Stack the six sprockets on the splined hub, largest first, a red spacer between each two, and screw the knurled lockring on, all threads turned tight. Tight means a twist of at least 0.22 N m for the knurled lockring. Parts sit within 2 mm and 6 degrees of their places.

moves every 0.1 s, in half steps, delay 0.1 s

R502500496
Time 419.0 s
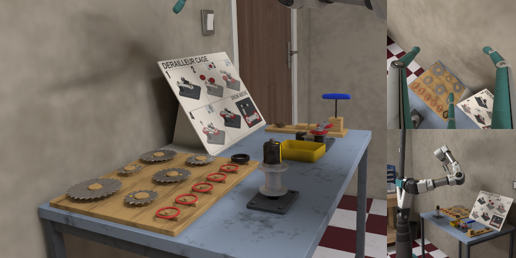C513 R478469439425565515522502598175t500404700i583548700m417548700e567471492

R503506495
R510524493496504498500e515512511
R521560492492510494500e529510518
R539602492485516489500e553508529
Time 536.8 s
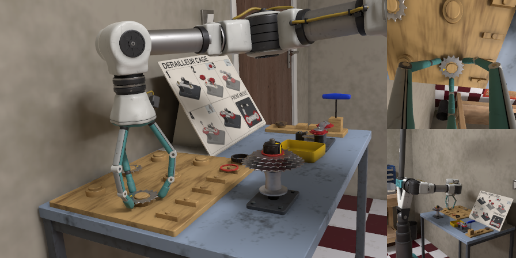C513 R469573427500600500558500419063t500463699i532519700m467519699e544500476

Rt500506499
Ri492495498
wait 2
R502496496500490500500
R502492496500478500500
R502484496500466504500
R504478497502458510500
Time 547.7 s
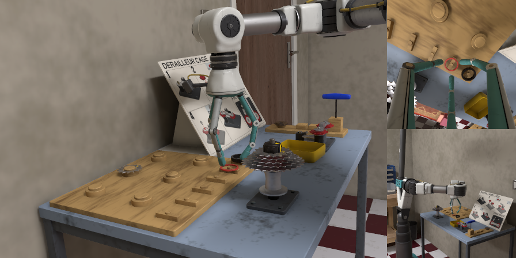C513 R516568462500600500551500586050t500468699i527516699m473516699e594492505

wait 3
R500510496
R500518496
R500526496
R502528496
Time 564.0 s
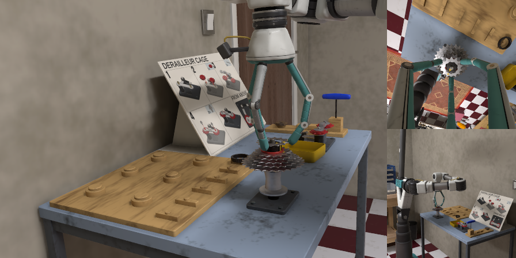C513 R534549424500600500558500582054t500467699i528517699m470516699e578483500

Rm509496498
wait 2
R501502498
R499504497500498500500
R499506497
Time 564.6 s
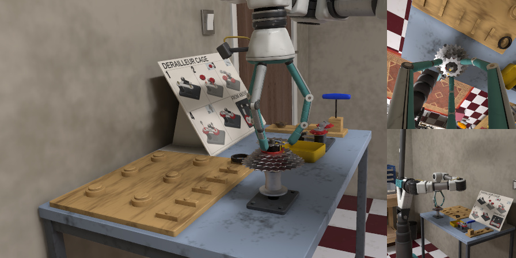C513 R534549424500600500558500582054t500467699i529517699m471517699e578483500

R499506497
R502508496
R502508496
R502508496
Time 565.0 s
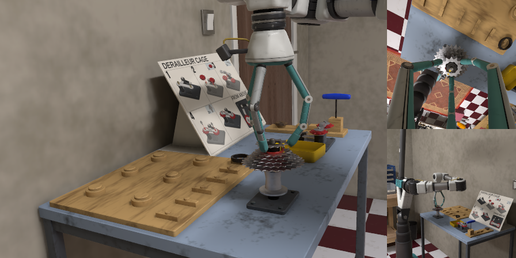C513 R534550424500600500557500582054t500467699i529517699m471517699e578483500

R502508496
hold
R502506496
hold
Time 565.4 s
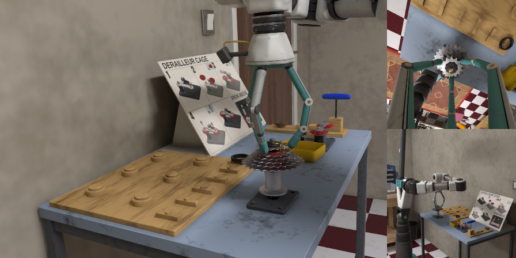C513 R534551424500600500557500582054t500467699i529517699m471517699e578484500

R500504496
hold
Ri493495498m508495499
hold
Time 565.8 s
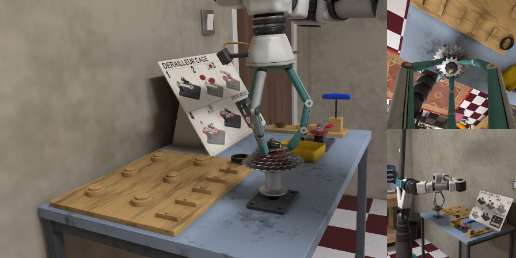C513 R534551424500600500557500582054t500467699i529517699m471517699e578484500

hold
Rt500503500i496497499m504497499
Rt500501500i500501500m500500499
Rt500499500i501501500m499501500
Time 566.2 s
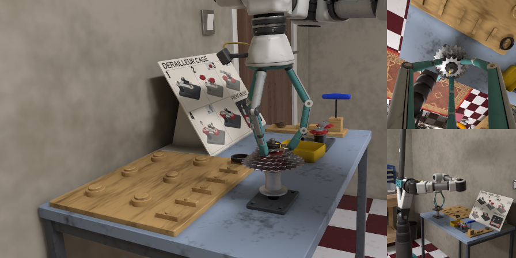C513 R534551424500600500557500582055t500467699i529517699m471517700e578484500

Rt500498500i501501500m499501500
Rt500497500i502501500m498501500
Rt500497500i503501500m498501500
hold
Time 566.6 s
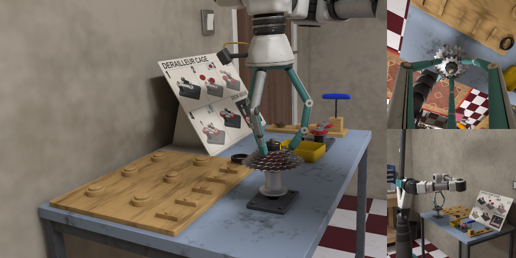C513 R534551424500600500557500582060t500464699i531518699m468519699e578484500

Rt500498500
Rm499500500
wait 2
R502490496501492503500t500505500i496498500m504497500
R501478498503482504500
R501464507505470509500t500505500i496498500m504498500
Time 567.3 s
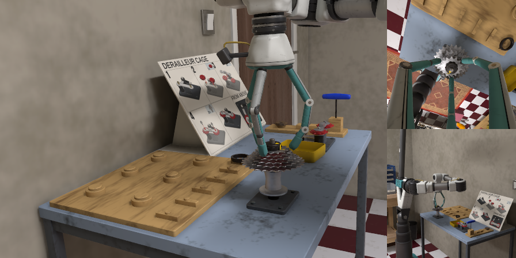C513 R534551424500600500556500583060t500464699i531518699m468518700e578484500

R500460520507462512500t500509498i488493497m512493497
R496466542510458516500t500501500i499499500m501500500
R494478565514458518500
R488494587516458518500e599506529
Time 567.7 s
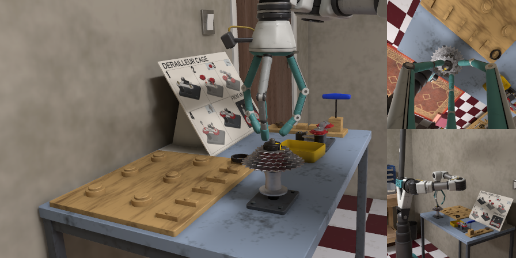C513 R533545429493600503538500592045t500470699i524514698m475514699e582481501

R486506601516456518500
R484518610516456514500
R483528611515454509500
R480536612512454503500
